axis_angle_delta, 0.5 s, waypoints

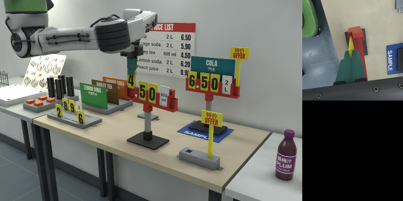R 683 -159 1133, 0 6 -100, 100 8 0, 3. Base. Camera -177 -1060 1389, 70 65 -30, 67 -74 -2

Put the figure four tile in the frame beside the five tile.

position: 0.0 0.1 -1.3; gripper: 0.0
base: 0.0 0.0 0.0
